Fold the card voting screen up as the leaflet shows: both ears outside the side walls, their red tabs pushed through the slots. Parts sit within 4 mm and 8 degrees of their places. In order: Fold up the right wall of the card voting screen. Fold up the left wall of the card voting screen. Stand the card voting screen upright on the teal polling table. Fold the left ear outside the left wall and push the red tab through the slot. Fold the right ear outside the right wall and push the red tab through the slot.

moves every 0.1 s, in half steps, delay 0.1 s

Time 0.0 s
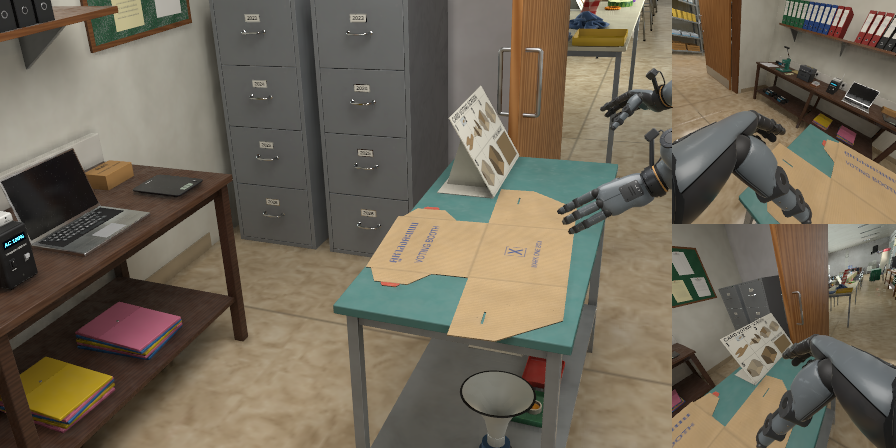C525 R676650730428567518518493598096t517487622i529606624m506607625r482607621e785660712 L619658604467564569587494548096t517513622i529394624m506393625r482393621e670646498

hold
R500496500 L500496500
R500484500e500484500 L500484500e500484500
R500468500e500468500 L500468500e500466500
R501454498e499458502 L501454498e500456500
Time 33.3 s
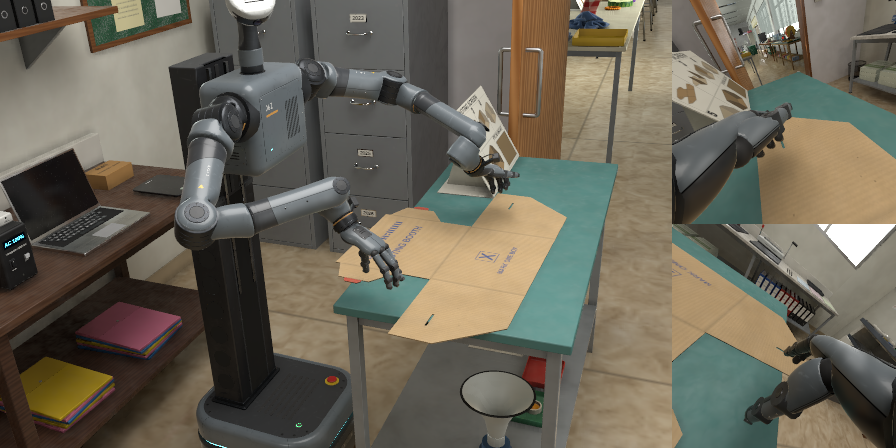C525 R507714644506600495578493438085t564521619i531621616m506624621r481615618e409657613 L608712754535593487455505411000t566405579i527419604m506415611r484421606e531637804

Rt485567461i502512488m500522484r498522483
Rt481533481i501505494m500510492r499509492
Rt491508496i500500499m500502497
Rt497501501i498483510m500489507r501495504
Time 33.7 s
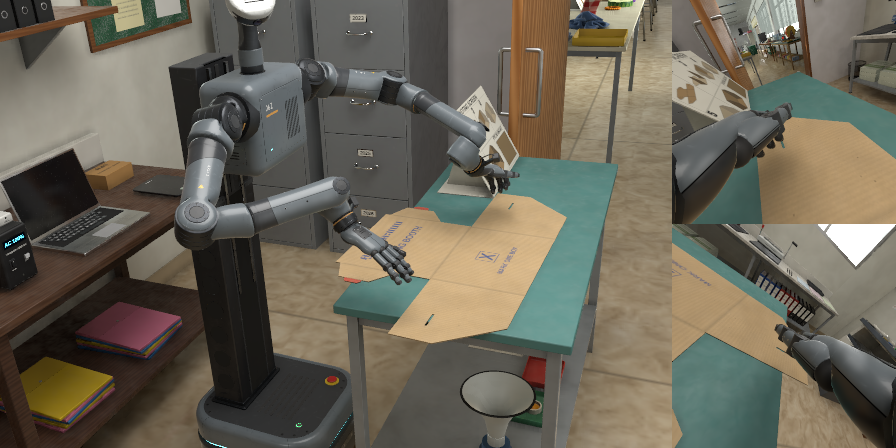C525 R507714644506600496578493438030t566599576i533639601m506650605r478641600e409657613 L608712754535593487455505411000t566405579i527419604m506415611r484421606e531637804

Rt501498502i496459513m500464514r502477513
Rt502497503i495450504m500448508r504454512
Rt501497503i496460495m500453500r504452503
Rt502497502m500469493r503463494
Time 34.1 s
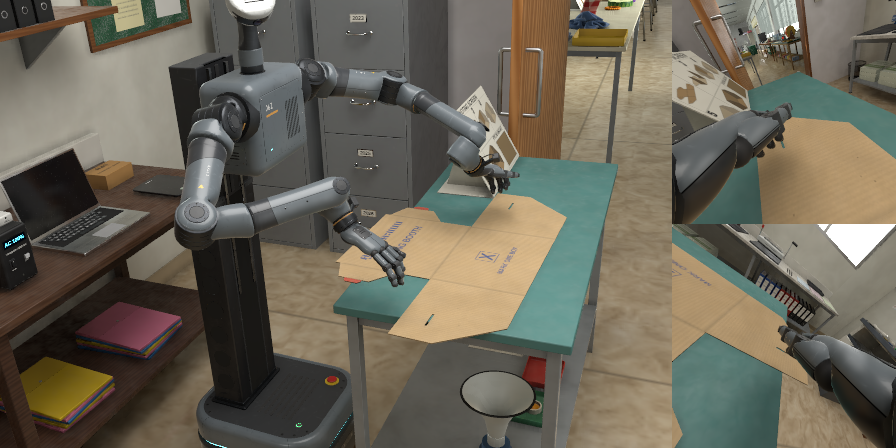C525 R507714644506600496578493438000t565597578i528594611m506606618r482607614e409657613 L608712754535593487455505411000t566405579i527419604m506415611r484421606e531637804

Ri499493496
Rr501492497
Ri500499499m500498499r500496498
L515504524
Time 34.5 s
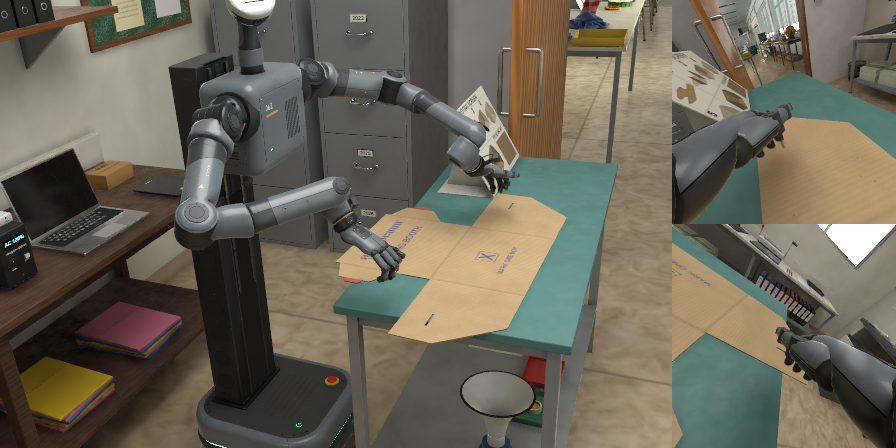C525 R507714644506600495578493438000t567595579i527581605m506585611r484581607e409657613 L608712754535593487455505411000t566405579i527419604m506415611r484421606e531637804

L537514563
L553520590
L557520595
L557518595
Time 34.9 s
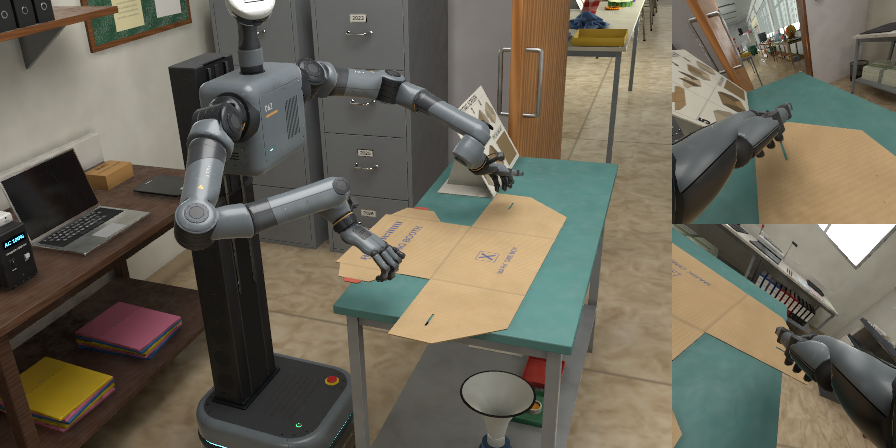C525 R506714644506600496578493438000t567595580i527581604m506585611r484579606e409657613 L615715765535593487455505411000t566405579i527419604m506415611r484421606e530637806

L555518594
L553518590
L548522580
L537530560
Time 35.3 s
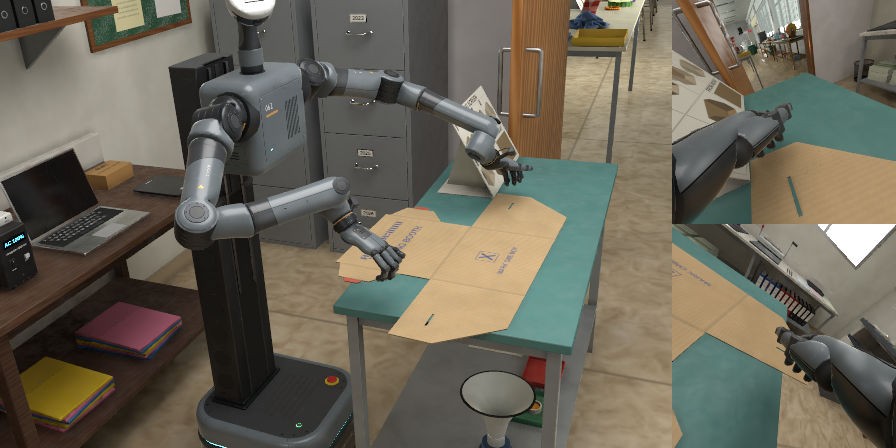C525 R507714644506600496578493438000t567595580i527581604m506585611r484579606e409657613 L627719785535593487455505411000t566405579i527419604m506415611r484421606e529638807

L522538539
L509542515
L501546503
L498536499
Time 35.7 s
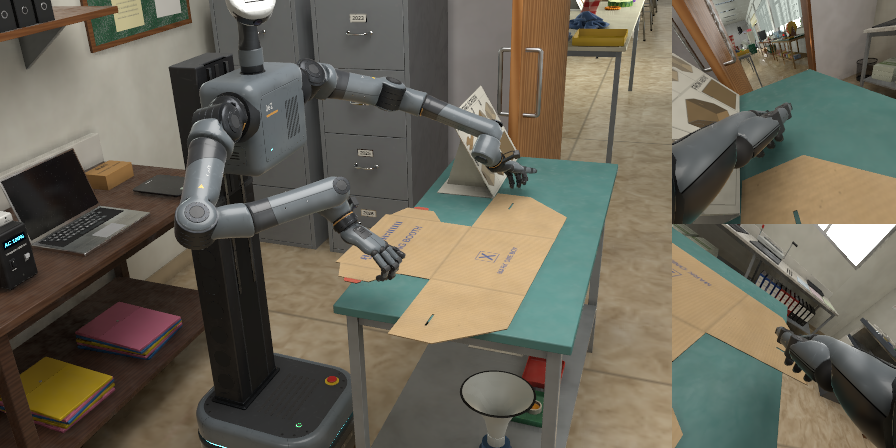C525 R507714644506600495578493438000t567595580i527581604m506585611r484579606e409657613 L633726794535593487455504411000t566405579i527419604m506415611r484421606e529642803

hold
L498508499500502500500
hold
hold
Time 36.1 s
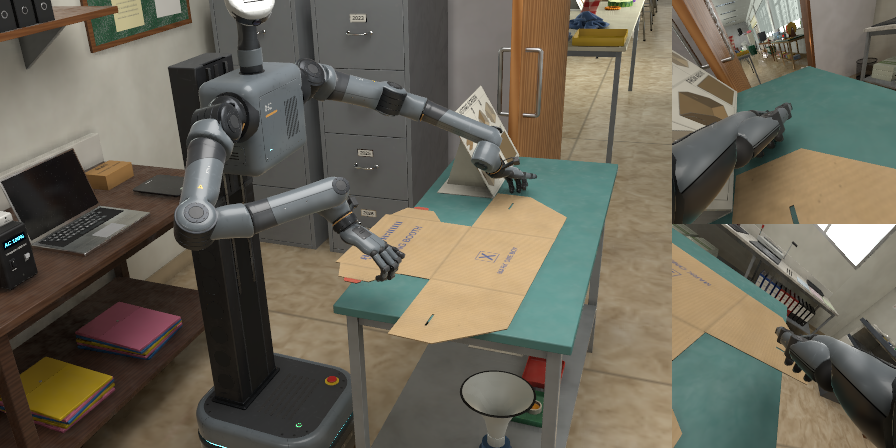C525 R506714644506600496578493438000t567595580i527581604m506585611r484579606e409657613 L633730794535593488454506411000t566405579i527419604m506415611r484421605e530645800

L494506491
L486504481r500499502
L478502468
L473502454
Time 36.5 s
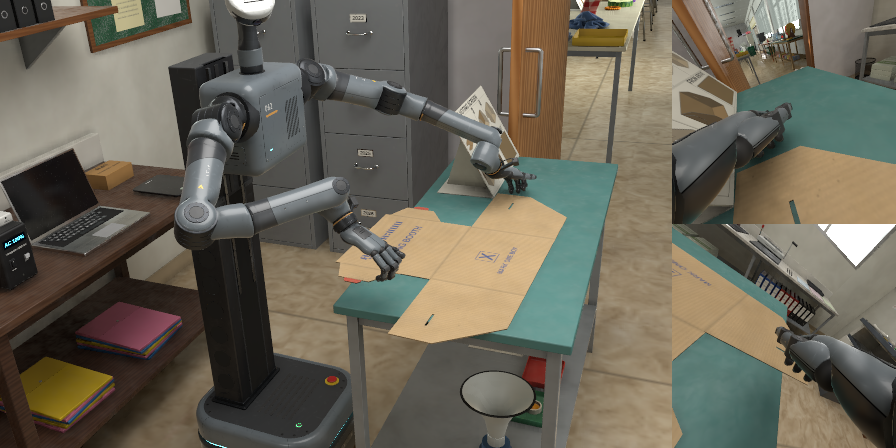C525 R506714644506600496578493438000t567595580i527581604m506585611r484579606e409657613 L632730793535593488454506411000t566405579i527419604m506415611r484420605e530644801

L470504444r500501501
L469504441
L467504445r500502501
L463504447
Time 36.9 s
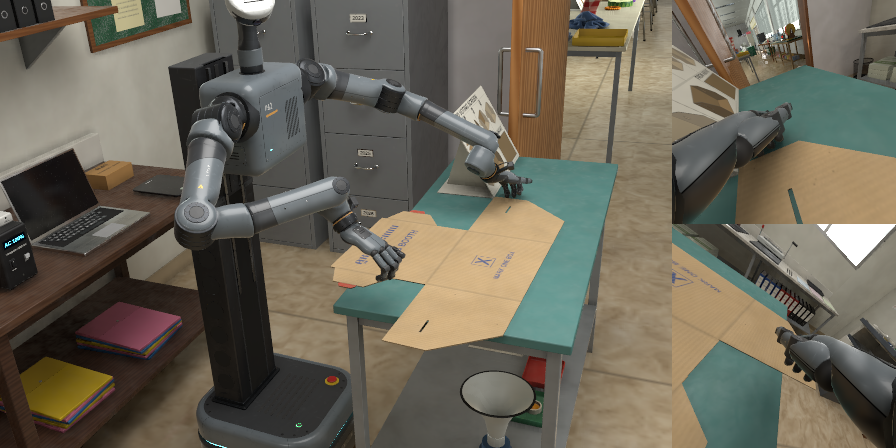C525 R506714644506600495578493438000t567595580i527581604m506585611r484579606e409657613 L625730782535593488454506411000t566405579i527419604m506415611r484420606e529643803

L461504450r500502500
L459504449r500502500
L459504449r500502500
L459504449r500502500
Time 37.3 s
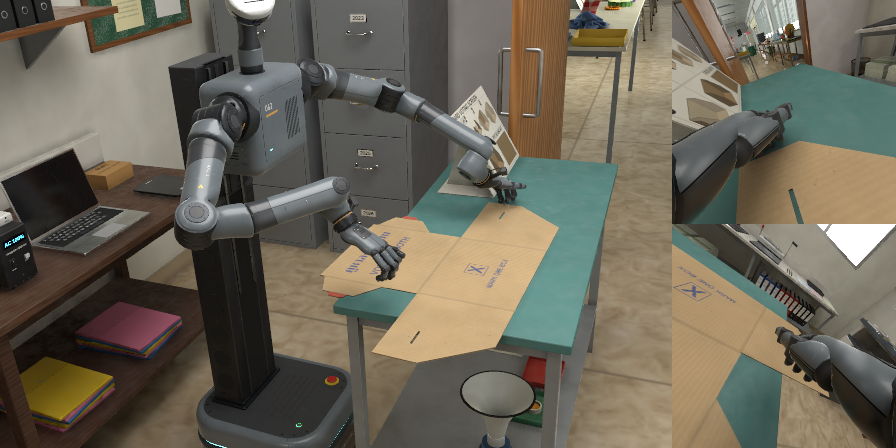C525 R506714644506600495578493438000t567595580i527581604m506585611r484579606e409657613 L617730771535593488454506411000t566405579i527419604m506415611r484421606e529643803

L465504455
L472504462
L482502473
hold
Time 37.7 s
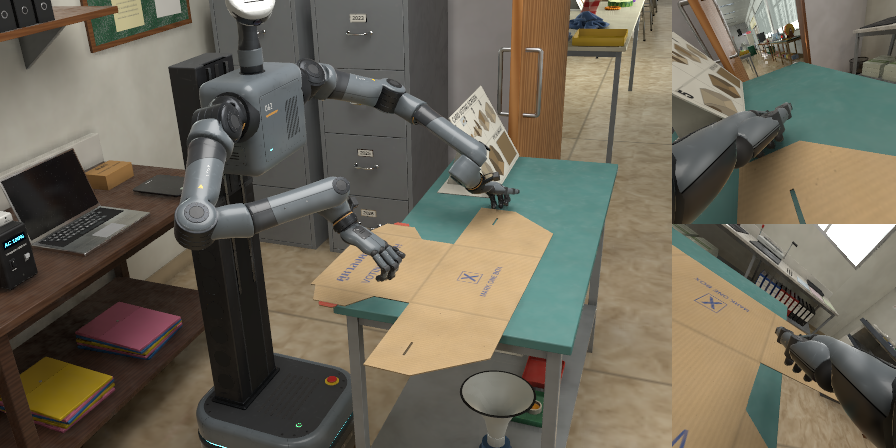C525 R506714644506600495578493438000t567595580i527581604m506585611r484579606e409657613 L611730763535593488454506411000t566405579i527419604m506415611r484421605e529643802

hold
hold
R516520534e556482484 L500504500
R532540567502498501500e616462476 L500506500
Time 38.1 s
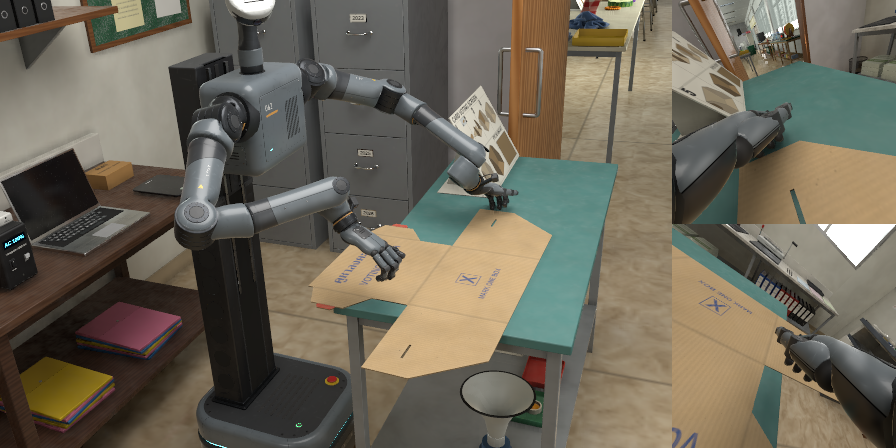C525 R506714644506600495578493438000t567595580i527581604m506585611r484579606e409657613 L610730762535593487454505411000t566405579i527419604m506415611r484422605e529643802

R539546576e640456487 L502508501
R535546574e630468507 Le496508502
R530546568499498502500e611484521 Lr500499502
R525542557e587498528 Lr500498502
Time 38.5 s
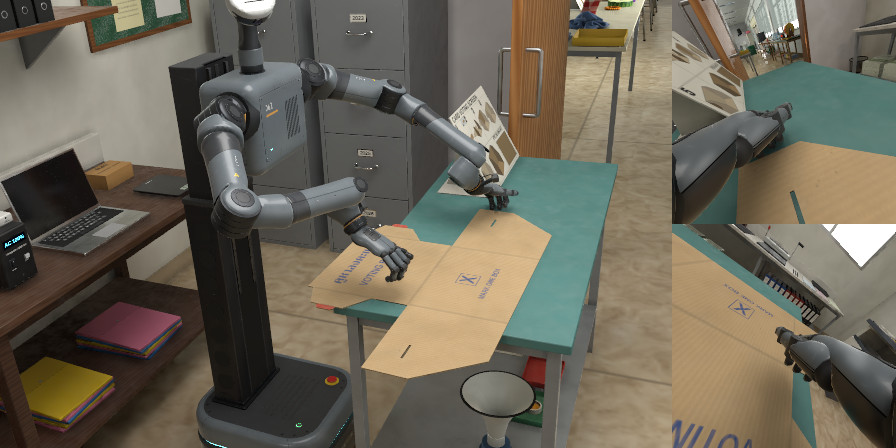C525 R515724661506600496579493439000t567595580i527581604m506585611r484579606e441649612 L610730763535593488454505411000t566405579i527419604m506415611r484423604e529644802

R518538538502498501500e561496524 L500506500
R510536521e541494518 Lr500497502
R503534509e530494513
R502530504e522496510 Lr500496502
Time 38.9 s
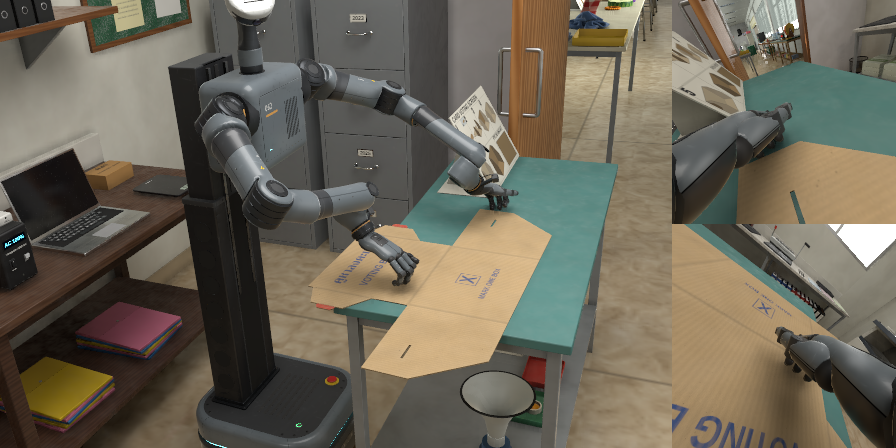C525 R518733668505600496579493439000t567595580i527581604m506585611r484579606e451649616 L610730763535593488454506411000t566405579i527419604m506415611r484423605e529644802

R500518500e511496505 Lr500496503
Rm500501503
hold
R498514503m500502504 L501506503
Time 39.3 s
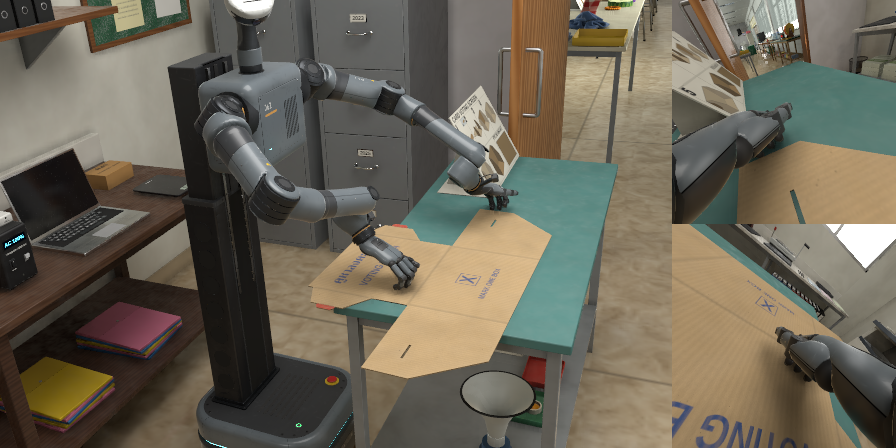C525 R518734667507600495579491439000t567595580i527581604m506584608r484579606e453647617 L610730762535593488454506411000t566405579i527419604m506415611r484422605e529644802

Rm500502505 Lr500496502
R498512503 Lr500496502
Rm500503506 L502508504498498499500
R498516503m500503506 L501506506498496499500
Rm500503506 L498504506497494501500r500496502
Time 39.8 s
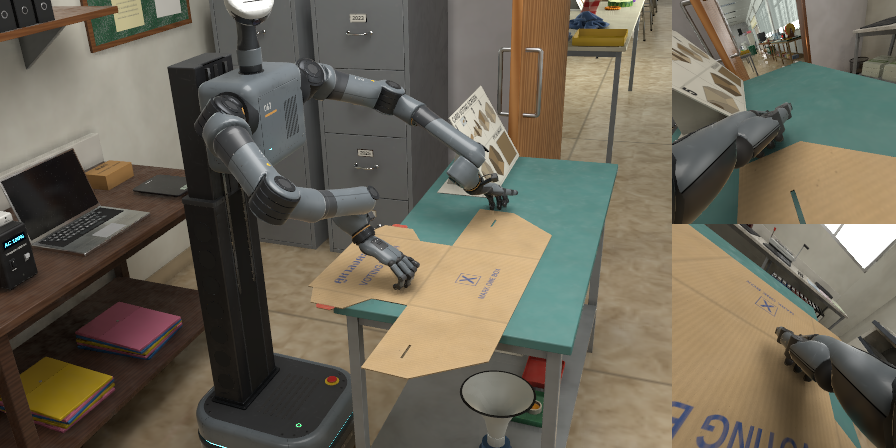C525 R518734667507600494579491439000t567595580i527581604m506584609r484579606e453648617 L610730763536593488455506411000t566405579i527419604m506415611r484421606e529644802

L495504497499494502500
Rm500504507 L494504487
L496506488
Rm500505507 L500506493498500499500r500501500
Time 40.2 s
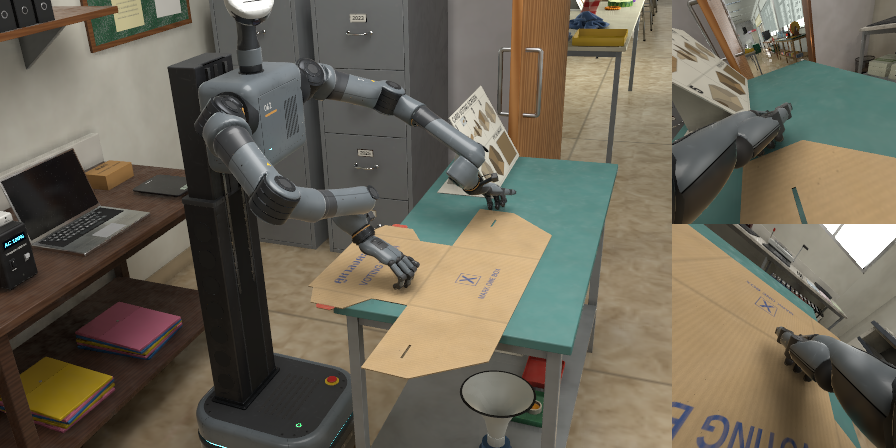C525 R518734667508600494579490439000t567595580i527581604m506584610r484579606e453648617 L608730762536593489458506410000t566405579i527419604m506415611r484417607e529644801

L502506494r500502500
R499520502 Lr500503499
R499520502 L502504494r500504499
Rm500506507 L502492494
L502478494r500505499
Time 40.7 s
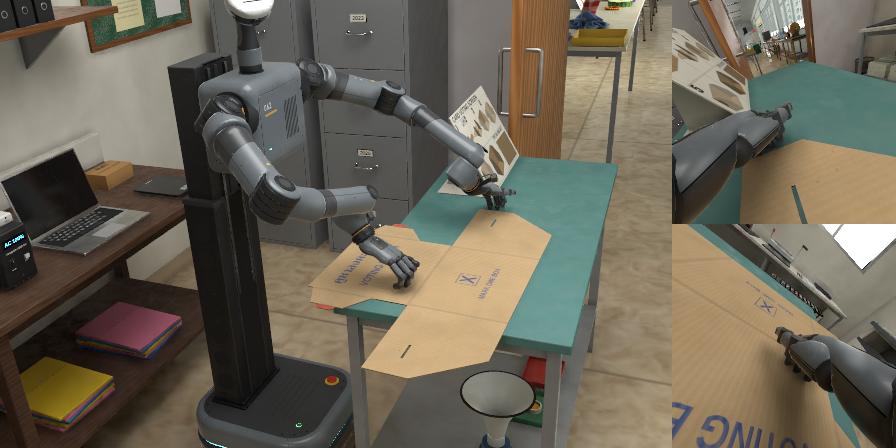C525 R518734667508600494579490439000t567595580i527581604m506584610r484579606e453648617 L608730762536593489458506410000t566405579i527419604m506415611r484417606e529644802

Rm500507507 L501456491r501506499
L500440488
Rm500508506 L496424481r501507498
L492410473
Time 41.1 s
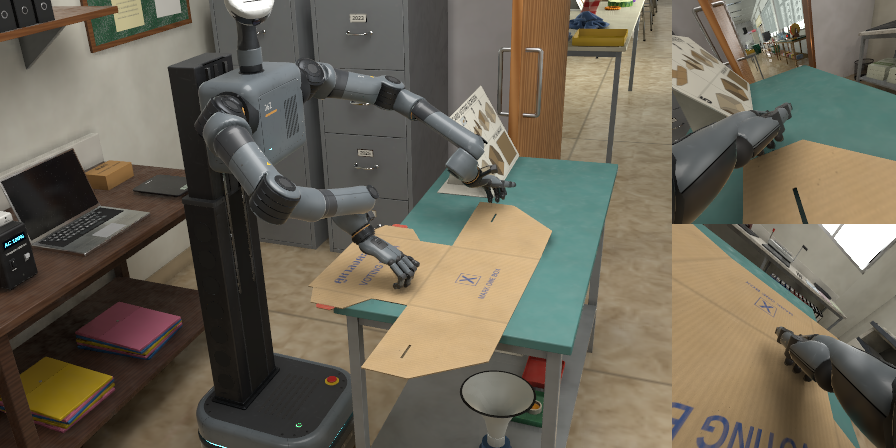C525 R518733667508599493579490439000t567595580i527581604m506584611r484579606e453648617 L608719761536592489458505410000t566405579i527419604m506415611r484418607e529638806

Rm500508506 L488404463r501508498
Rm500509506 L484406456
L480408446r501509497
L476412439r501510497
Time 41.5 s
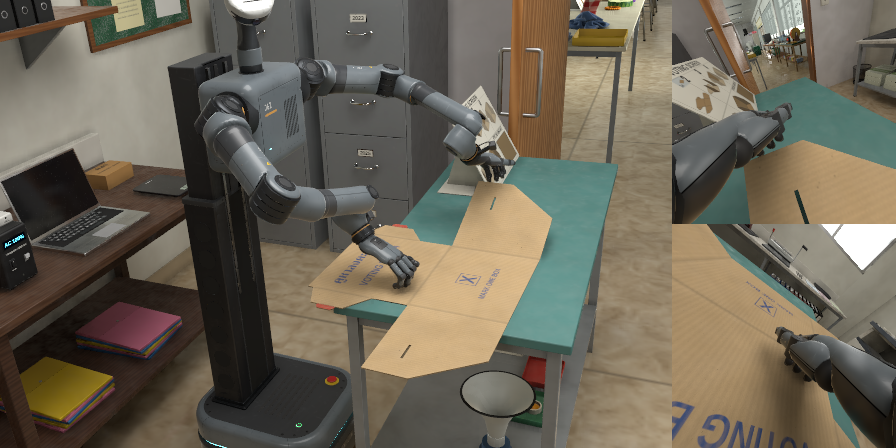C525 R518733668508599493579490439000t567595580i527581604m506584610r484579606e453648617 L605699756537592489458506410000t566405579i527419604m506415611r484418606e530630808

L471418431
L471426428r501511497
L478436442
L490450465
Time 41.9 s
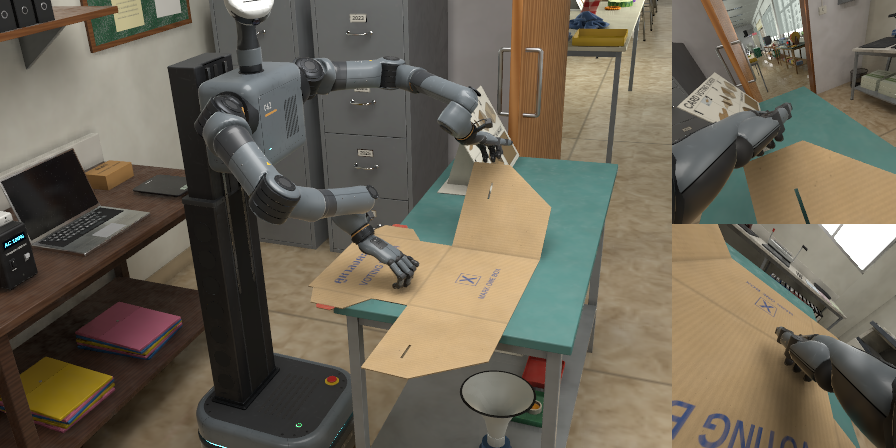C525 R518733668508599493579490439000t567595580i527581604m506585610r484579606e453648617 L599680744537592489457506410000t566405579i527419604m506415611r484420604e533625804

Rm500508507 L509472501r501507500
L525496535r500499501
L534530558r500494502
L536560565r499493502
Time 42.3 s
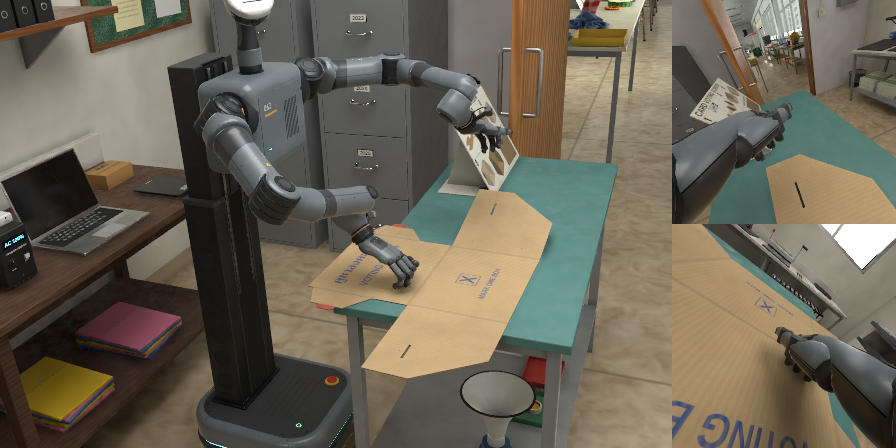C525 R518733668508599494579490439000t567595580i527581604m506584611r484579606e453648617 L601676746536592488457505410000t566405579i527419604m506415611r485428604e532623807

R500522500m500509506 L534582558
L530592546
L526594536r500499500
Rm500509506 L523592534499502502500
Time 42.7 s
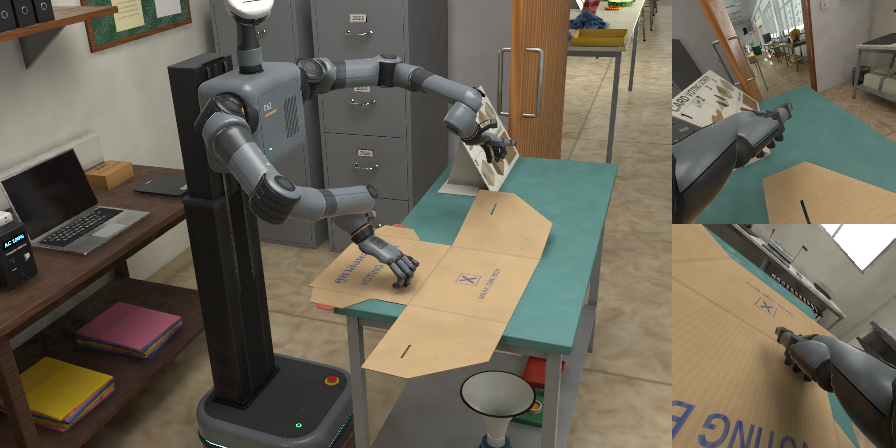C525 R518733668508599493579490439000t567595580i527581604m506585611r484579606e453648617 L607693758536593488458505410000t566405579i527419604m506415611r484422605e529628810

L519586529496506507500
L513582523493512514500
L509574515488516521500
L506570509488518526500
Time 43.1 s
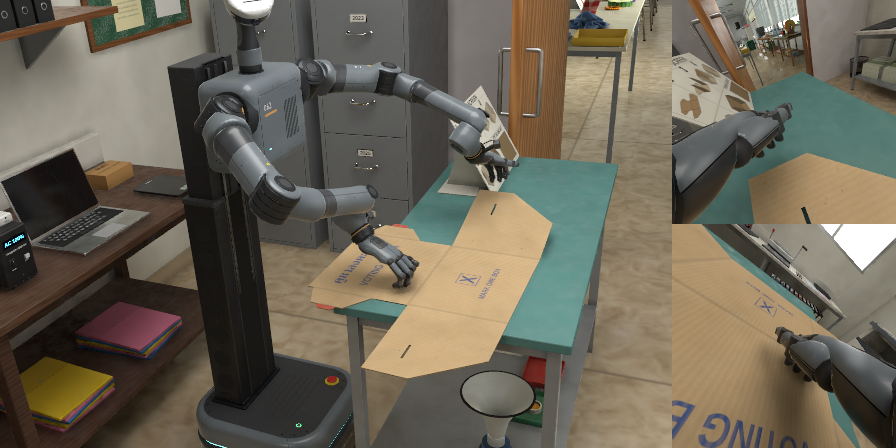C525 R518733668508599493579490439000t567595580i527581604m506585611r484579606e453648617 L610711764528594483452498412000t566405579i527419604m506415611r484421605e528633810

L504568505487520527500
L503562502486520524500
Rm500509505 L505540503490514515500
L504516501
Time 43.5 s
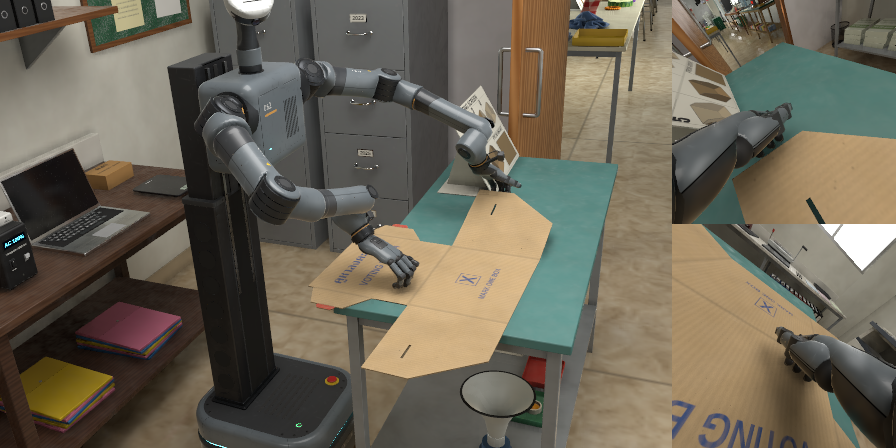C525 R518733668508599493579490439000t567595580i527581604m506585611r484579606e453648617 L609724766508595471442481421000t566405579i527419604m506415611r484421605e527638809

L503504499
Rm500509506
hold
hold
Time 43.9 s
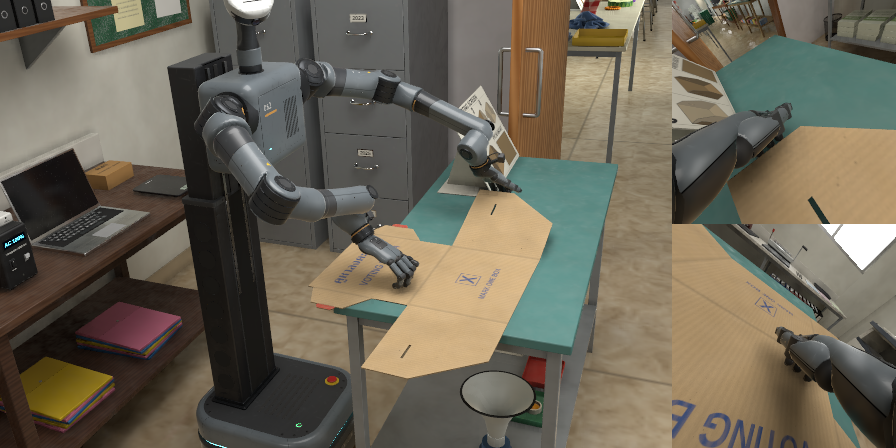C525 R518733668508599493579490439000t567595580i527581604m506585611r484579606e453648617 L609724766507595470441480422000t566405579i527419604m506415611r484421605e527638810

L507506497
L507508497
L507508497
hold
hold
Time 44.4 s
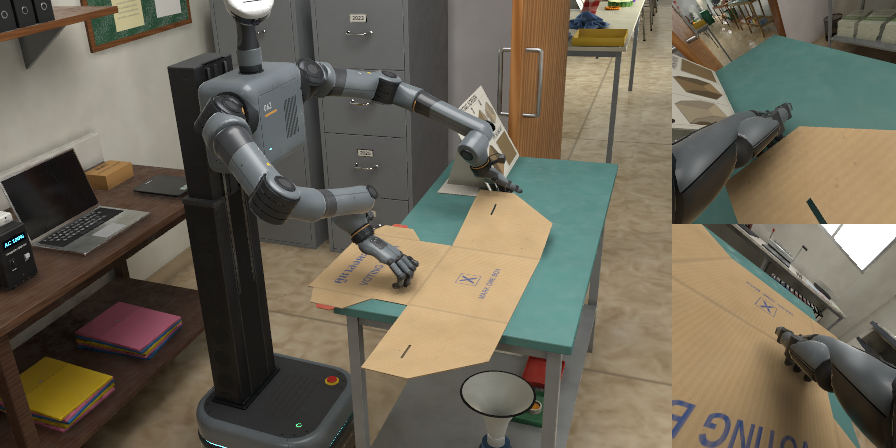C525 R518733668508599493579490439000t567595580i527581604m506585611r484579606e453648617 L610725765507595470441480422000t566405579i527419604m506415611r484421605e527638809

hold
L494488477
L484470456
L481454452499500502500
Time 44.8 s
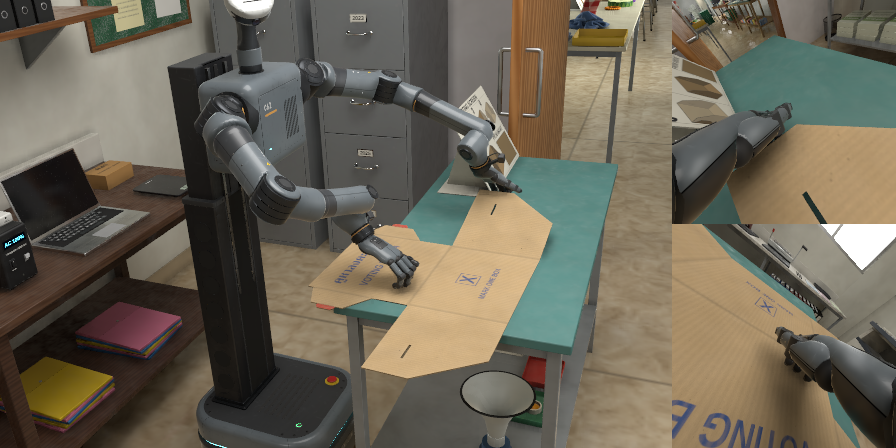C525 R518733668508599493579490439000t567595580i527581604m506585611r484579606e453648617 L608721761507595470441480422000t566405579i527419604m506415611r484421605e528637809

L484442456496500502500e499486509
L486426460493498503500e498476513
L485412464491498503500
L484406458491500503500
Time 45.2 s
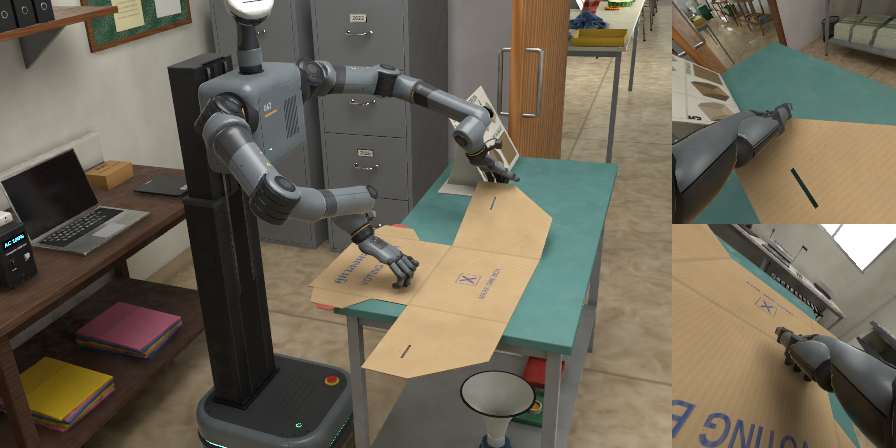C525 R518733668508599493579490439000t567595580i527581604m506585611r484579606e453648617 L604708753507594467442476422000t566405579i527419605m506415611r484421605e528634811

L483408450491500503500
L480414444491500503500
L476418439488500504500
L473426432489502502500
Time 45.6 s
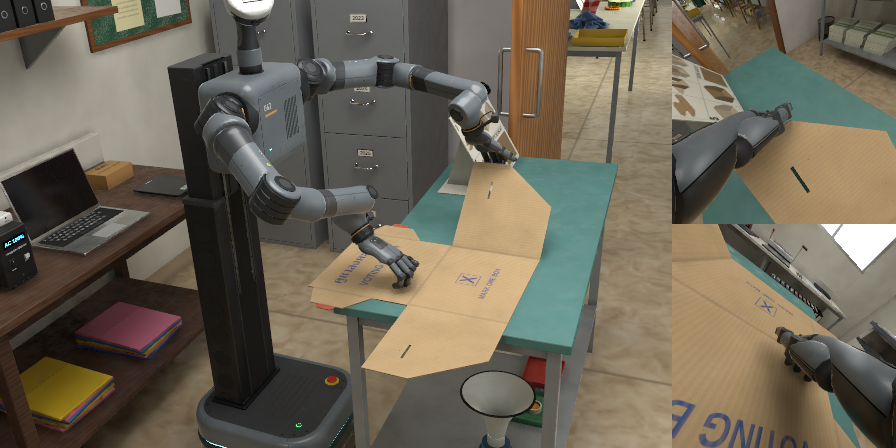C525 R518733668508599493579490439000t567595580i527581604m506585611r484579606e453648617 L597686741505591458443468424000t566405579i527419605m506415611r484421605e528625812

L469434427489504502500i500501500
L466442420489504502500
L464448416489506502500
L460456411487506501500
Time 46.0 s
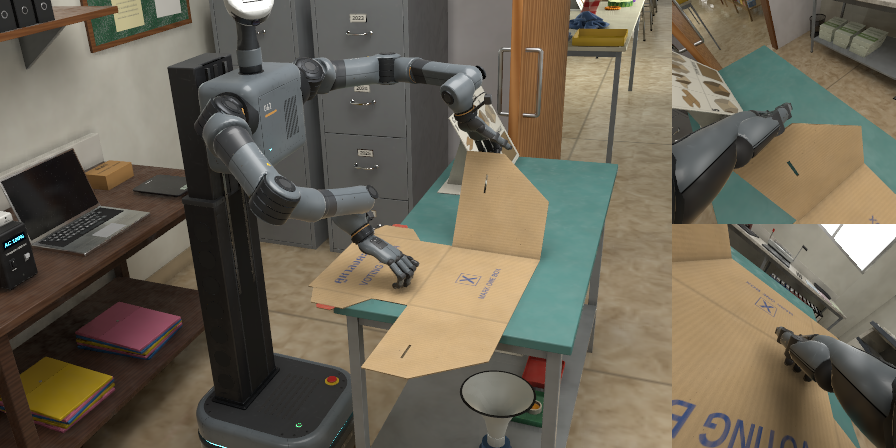C525 R518733668508599493579490439000t567595580i527581604m506585611r484579606e453648617 L589672725503587451441462429000t566405579i527419605m506415611r484421605e531623808

L459464410488504500500
L458476408488504500500
L458486403490506501500
L462502401492508502500
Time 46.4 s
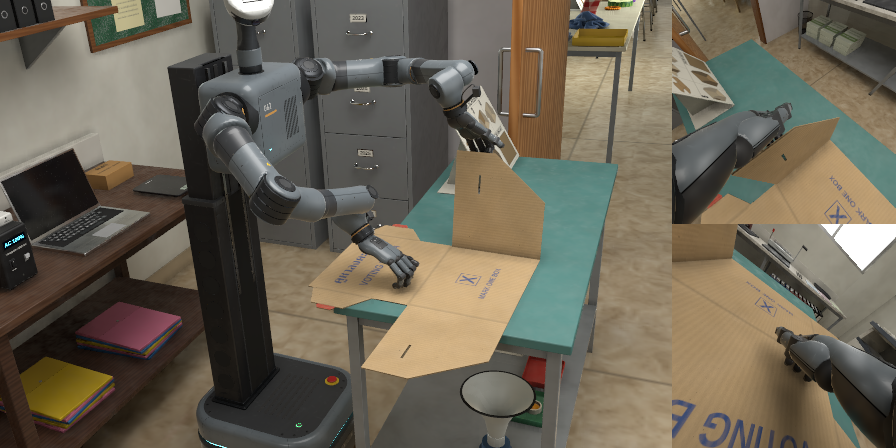C525 R518733668508599493579490439000t567595580i527581604m506585611r484579606e453648617 L579665705502583444439456434000t566405579i527419605m506415611r484421605e535624798

L468514400494508501500i500501500
L475532400496506502500
Rm500508506 L485548404496506502500
L490560407497508501500
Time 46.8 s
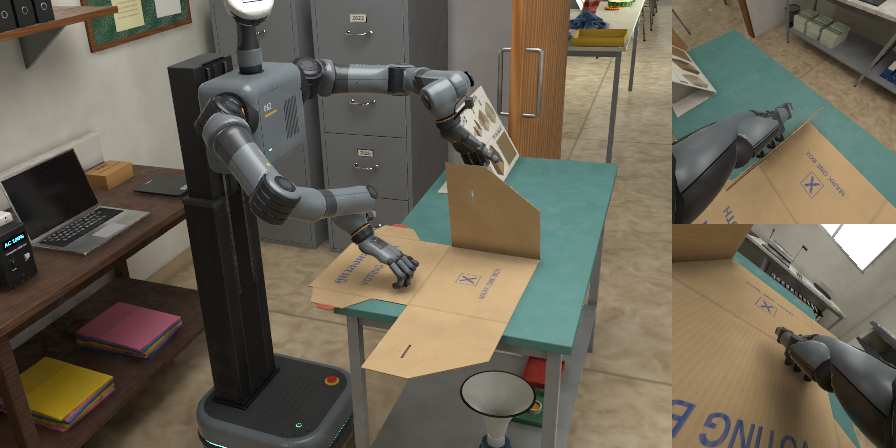C525 R518733668508599494579490439000t567595580i527581604m506585611r484579606e453648617 L572671684498581441436453439000t566405579i527420605m506415611r484421605e539629782

L493568412497508501500
L498576420497508501500i500499500
L501586426497508501500
L507592435497508501500e483542446
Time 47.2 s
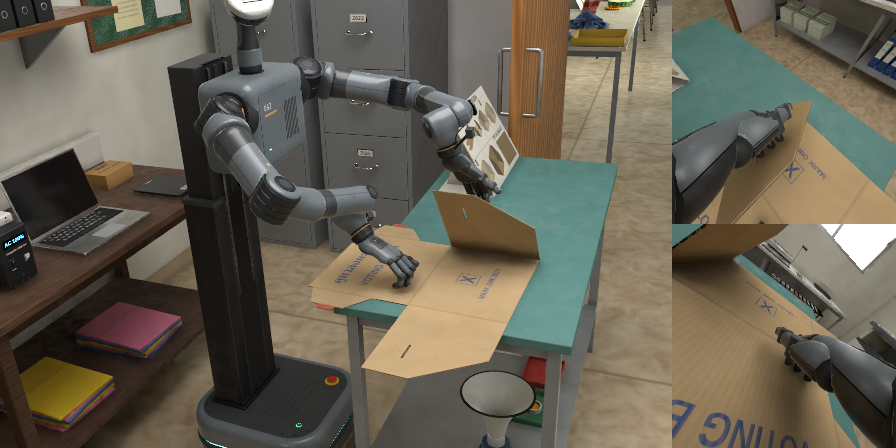C525 R518733668508599494579490439000t567595580i527581604m506585611r484579606e453648617 L570686666494580440432452444000t566405579i527419605m506415610r484421605e538635767

L513598444496508499500e479546448
L520602456496508499500
L524604468497508501500m500500501
Rm500508507 L526588479497506501500
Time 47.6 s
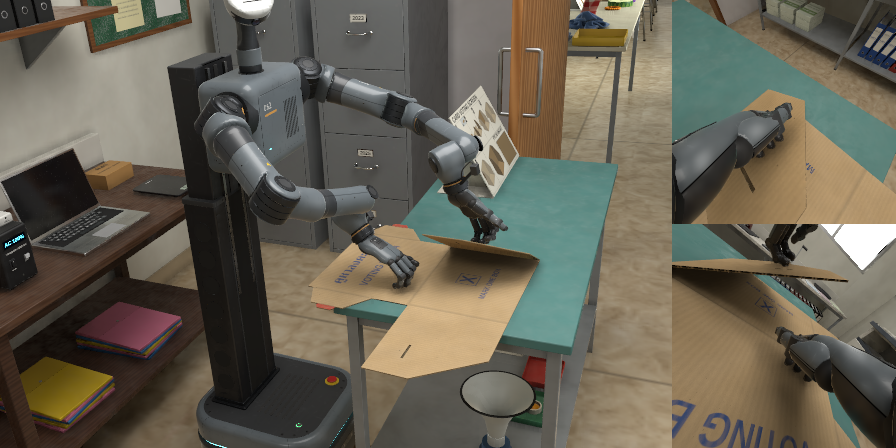C525 R518733668508599494579490439000t567595580i527581604m506585611r484579606e453648617 L573706656489578439429451449000t566405579i527419605m506415611r484421605e533644756

L527574489m500500501
L528562497499500502500
L528554502499500502500
L521534502499500502500
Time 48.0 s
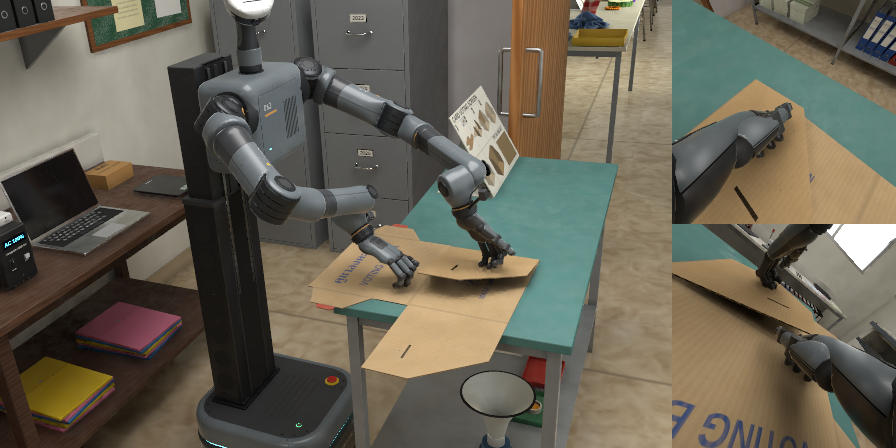C525 R518733668508599493579490439000t567595580i527581604m506585611r484579606e453648617 L577719655487578438429450451000t566405579i527419605m506416611r484421605e529648750

R500522500 L512514500
Rm500508506 Lm500498500r500498501
Rm500508505
Lm500497500
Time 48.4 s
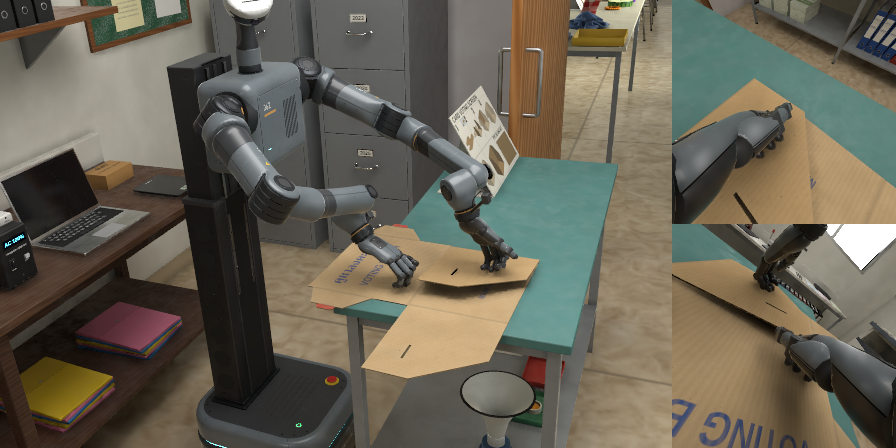C525 R518733668508599493579490439000t567595580i527581604m506586611r484579606e453648617 L578719655488578439429450451000t566405579i527419605m506417611r484423605e529648749

Lr500497501
Rm500507505
Lm500497500
Lr500496501
hold
hold
Lm500498501r500496502
hold
Rm500506505
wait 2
L503474509498500499500
Rm500506505 L500436519m500499500r500496500
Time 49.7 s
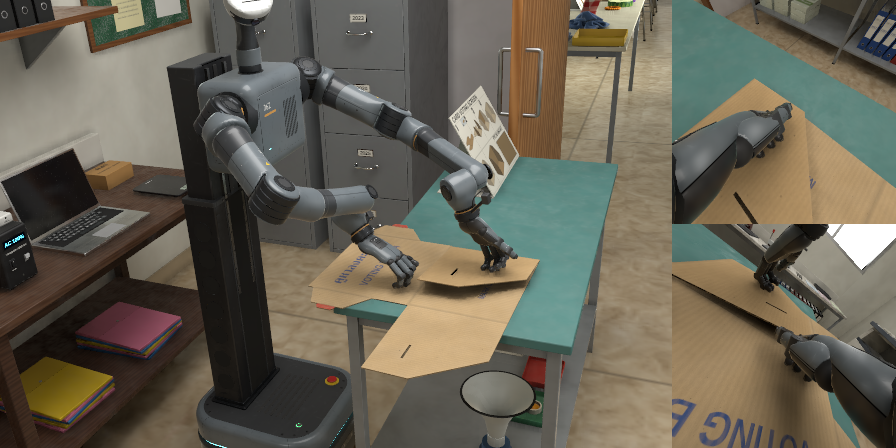C525 R518733668508599494579490439000t567595580i527581604m506586611r484579606e453648617 L578719655488578439429450450000t566405579i527419605m506414611r484420607e530647751

L510416533498500499500m500501500r500500499
L521418545r500502499
L529420550m500502500e519478558
L531422551e516476556
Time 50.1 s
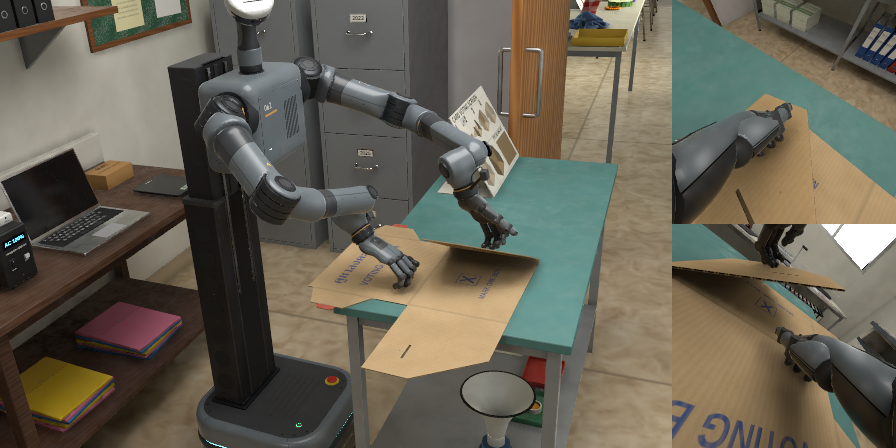C525 R518734668508599494579490439000t567595580i527581604m506585610r484579606e453648617 L580701663490578438428451450000t566405579i527419605m506414611r484420606e536641763

L533428555
Rm500507506 L535430559
L538442566
L543450574
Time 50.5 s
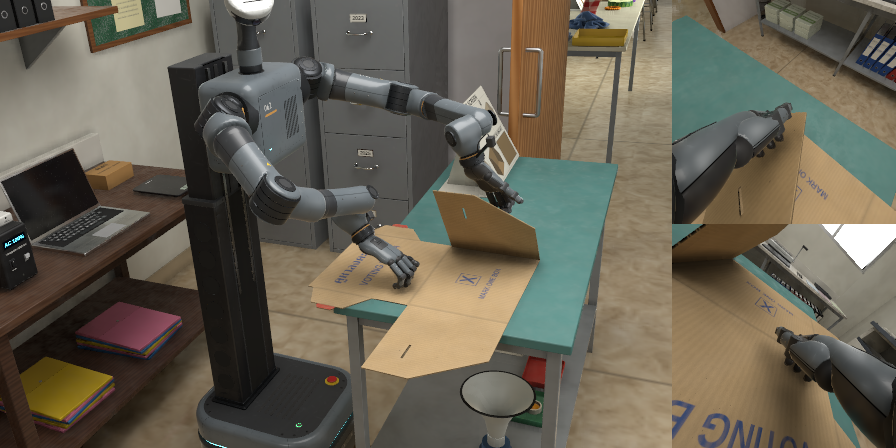C525 R518733668508600494579490439000t567595580i527581604m506585610r484579606e453648617 L586685675489578438428451451000t566405579i527419605m506415611r484420606e538635775

L544464579
L545472580
Rm500508506 L547482581
L545486577
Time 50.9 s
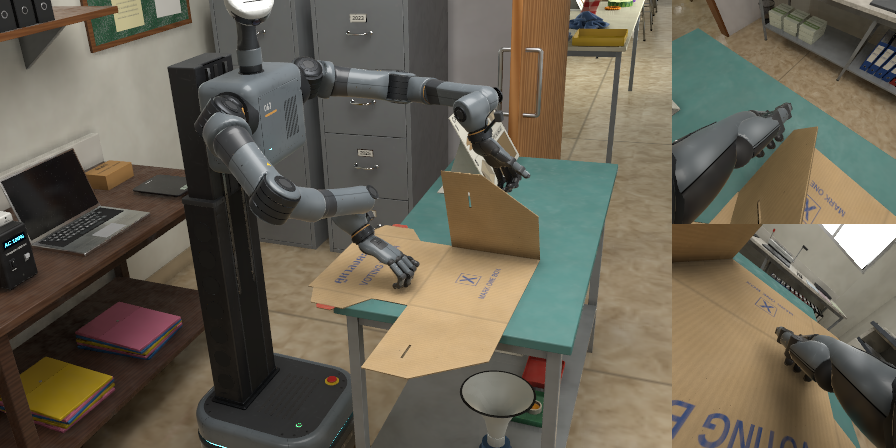C525 R518733668508600494579490439000t567595580i527581604m506585610r484579606e453648617 L594677692489578438428451451000t566405579i527419605m506415611r484420606e537631788

L529496550
hold
hold
hold
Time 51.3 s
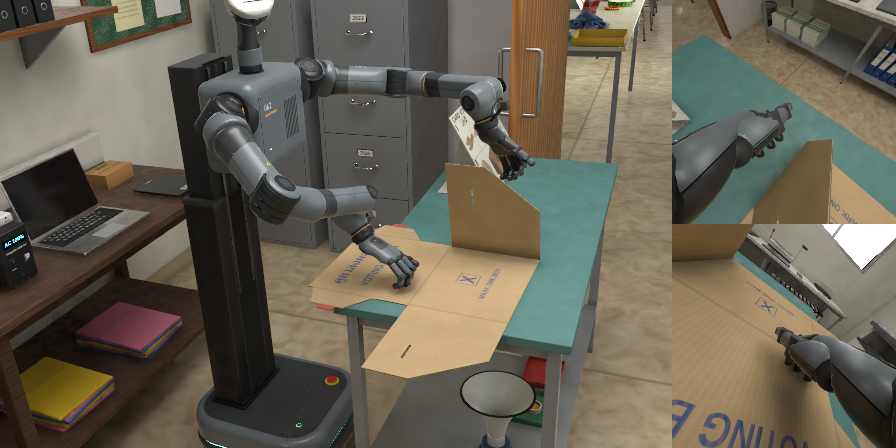C525 R518734668508600494579490439000t567595580i527581604m506585610r484579606e453648617 L599675701489578438428451451000t566405579i527419605m506415611r484420606e537630792

Rm500508507
hold
hold
hold
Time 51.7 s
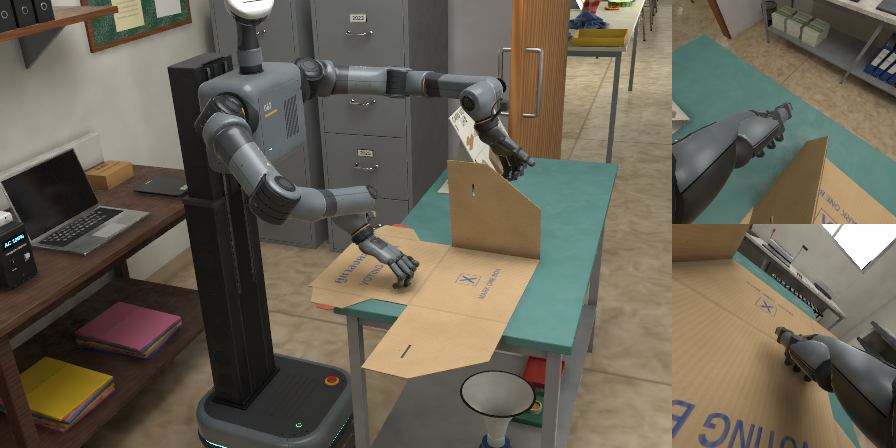C525 R518733668508599494579490439000t567595580i527581604m506585611r484579606e453648617 L598675701489578438428451451000t566405579i527419605m506415611r484420606e537630792

hold
hold
hold
hold
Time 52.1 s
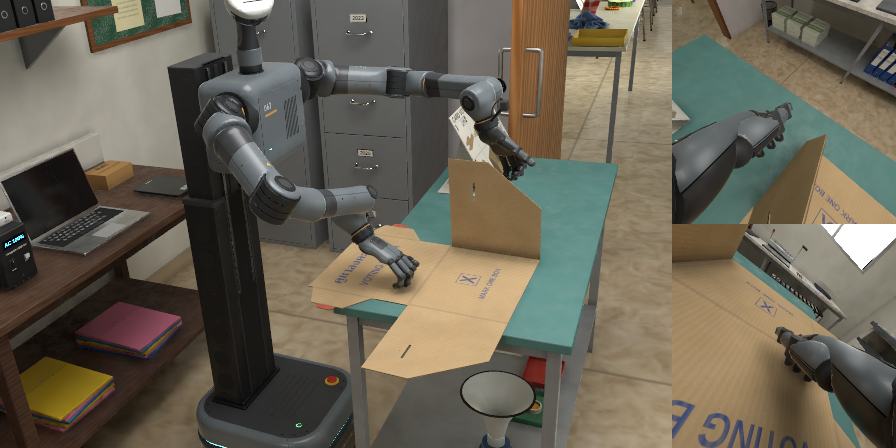C525 R518733668508599494579490439000t567595580i527581604m506585611r484579606e453648617 L598675701489578438428451451000t566405579i527419605m506415611r484420606e537630792

R498492484505504503500 L466520516508512496500
R498468467506510502500 L426536533514524490500
R497468443507520497500m500506503 L408540542516530487500
R492478425506530492500m500495496 L402536543517530485500
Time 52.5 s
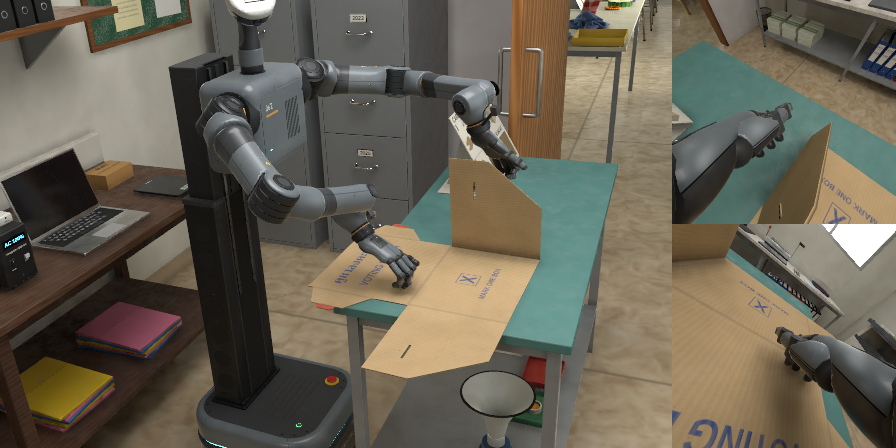C525 R518731664507600495576491436000t567595580i527581604m506592617r484579606e452645615 L591679705487582444423456454000t566405579i527419605m506415611r484420606e534630799

R490490414504534491500m500492494 L400536542519530486500
R492494411504536491500 L401538538518530488500
R496496411504536491500 L404542537519532489500
R495496413502534489500 L405542538519532489500
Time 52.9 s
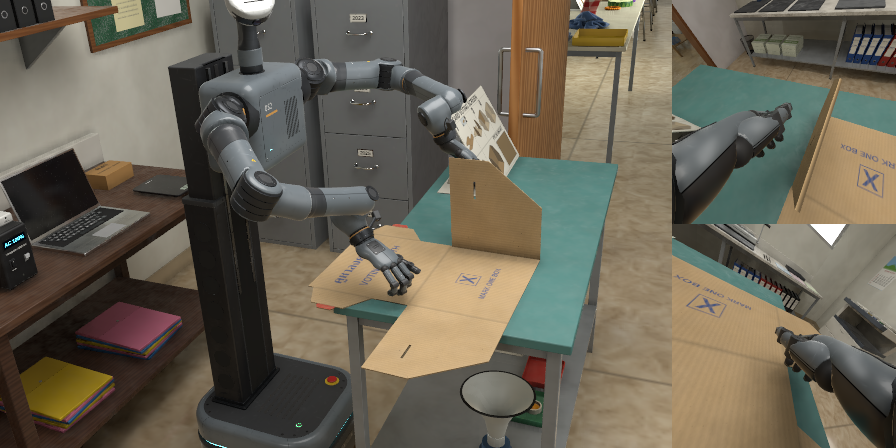C525 R516727645514599496555489418000t567595580i527581604m506585611r484579606e441641608 L567689715486590460409472471000t566405579i527419605m506415611r484420606e527627814

R493496412502534489500 L403540539518530488500
R492496414501536491500 L408542530519530486500
R492494414503536492500 L426554499519530486500
R493496412504536491500 L448570466518532488500
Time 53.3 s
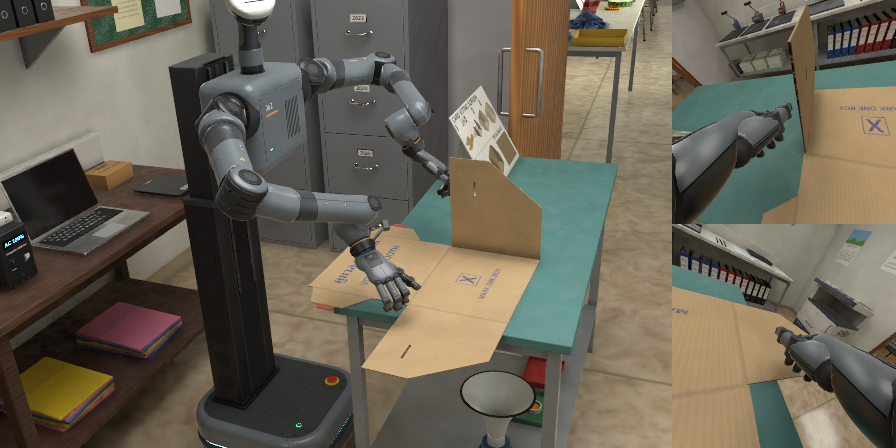C525 R515726628519598493534487407000t567595580i527581604m506585611r484579606e436639606 L550697722488596474402484487000t566405579i527419605m506415611r484420606e524625818

R496496411502534489500 L465582441518532488500
R496496411502534489500 L471584431519532486500
R493496412502536489500 L471582431520530484500
R492496414502536489500 L474580437517528485500e510566420
